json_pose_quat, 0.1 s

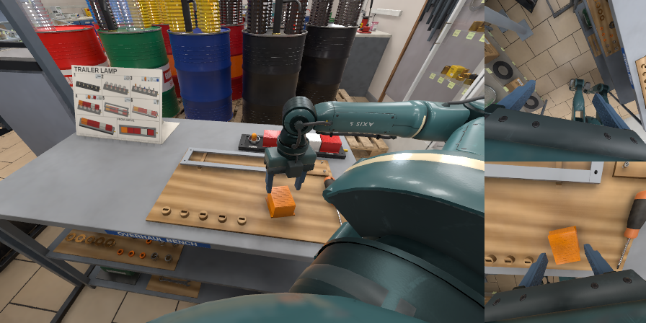R 289 -364 93, 1 0 -100, -53 -85 0, 70. L 401 361 356, 0 -1 -100, 0 -100 1, 110. Base. Head -40 40. Camera 94 -54 477, 58 -49 -65, -64 -77 0
{"right": {"position": [0.289, -0.364, 0.093], "rotation": [0.002, 0.961, -0.276, 0.003], "gripper": 0.070}, "left": {"position": [0.401, 0.361, 0.356], "rotation": [0.007, 1.000, -0.002, 0.000], "gripper": 0.110}, "base": [0.000, 0.000, 0.000], "head": [-0.700, 0.702]}

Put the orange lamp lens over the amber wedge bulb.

{"right": {"position": [0.286, -0.361, 0.080], "rotation": [0.002, 0.959, -0.283, 0.003]}, "left": {"position": [0.400, 0.361, 0.356]}, "head": [-0.699, 0.702]}
